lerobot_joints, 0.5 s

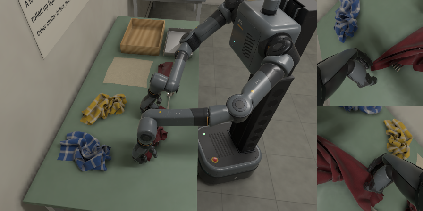R joints 57 6 -61 64 37 -85 80, 589 89 25, -35 12 -93, 89 -27 -37, 35, tips 17 21 123, 26 72 124, 6 73 124, -13 41 67. L joints 53 42 -49 55 66 -75 4, 654 332 27, -48 11 -87, -85 20 49, 36, tips 17 -20 124, 26 -74 124, 6 -73 124, -13 -40 67. Torso joints 666. Base. Camera 738 879 963, -15 -66 -73, -98 21 1
{"right_j1.pos": 56.8, "right_j2.pos": 5.6, "right_j3.pos": -60.6, "right_j4.pos": 64.1, "right_j5.pos": 37.1, "right_j6.pos": -84.7, "right_j7.pos": 80.4, "right_grip.pos": 37, "right_thumb_x.pos": 16.8, "right_thumb_y.pos": 20.6, "right_thumb_z.pos": 123.5, "right_index_x.pos": 25.9, "right_index_y.pos": 72.3, "right_index_z.pos": 124.2, "right_middle_x.pos": 5.6, "right_middle_y.pos": 72.7, "right_middle_z.pos": 124.5, "right_ring_x.pos": -13.1, "right_ring_y.pos": 40.6, "right_ring_z.pos": 66.8, "left_j1.pos": 52.8, "left_j2.pos": 41.8, "left_j3.pos": -48.7, "left_j4.pos": 54.6, "left_j5.pos": 65.8, "left_j6.pos": -74.6, "left_j7.pos": 4.0, "left_grip.pos": 38, "left_thumb_x.pos": 16.9, "left_thumb_y.pos": -20.4, "left_thumb_z.pos": 123.9, "left_index_x.pos": 26.0, "left_index_y.pos": -73.5, "left_index_z.pos": 124.2, "left_middle_x.pos": 5.6, "left_middle_y.pos": -73.2, "left_middle_z.pos": 124.4, "left_ring_x.pos": -13.1, "left_ring_y.pos": -40.5, "left_ring_z.pos": 66.7, "t1.pos": 666.5, "forward.pos": 0.0, "left.pos": 0.0, "turn_left.pos": 0.0}

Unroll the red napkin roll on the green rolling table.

{"right_j1.pos": 57.8, "right_j2.pos": 5.0, "right_j3.pos": -60.4, "right_j4.pos": 61.0, "right_j5.pos": 37.8, "right_j6.pos": -83.2, "right_j7.pos": 78.9, "right_grip.pos": 38, "right_thumb_x.pos": 16.9, "right_thumb_y.pos": 19.9, "right_thumb_z.pos": 123.1, "right_index_x.pos": 25.5, "right_index_y.pos": 73.3, "right_index_z.pos": 124.4, "right_middle_x.pos": 5.6, "right_middle_y.pos": 73.4, "right_middle_z.pos": 124.5, "right_ring_x.pos": -13.1, "right_ring_y.pos": 40.6, "right_ring_z.pos": 66.8, "left_j1.pos": 51.6, "left_j2.pos": 42.0, "left_j3.pos": -48.1, "left_j4.pos": 56.1, "left_j5.pos": 64.2, "left_j6.pos": -71.6, "left_j7.pos": 7.6, "left_grip.pos": 41, "left_thumb_x.pos": 17.0, "left_thumb_y.pos": -20.3, "left_thumb_z.pos": 123.9, "left_index_x.pos": 26.9, "left_index_y.pos": -79.7, "left_index_z.pos": 125.8, "left_middle_x.pos": 5.6, "left_middle_y.pos": -73.1, "left_middle_z.pos": 124.8, "left_ring_x.pos": -13.2, "left_ring_y.pos": -40.3, "left_ring_z.pos": 66.4, "t1.pos": 666.1, "forward.pos": 0.0, "left.pos": 0.0, "turn_left.pos": 0.0}
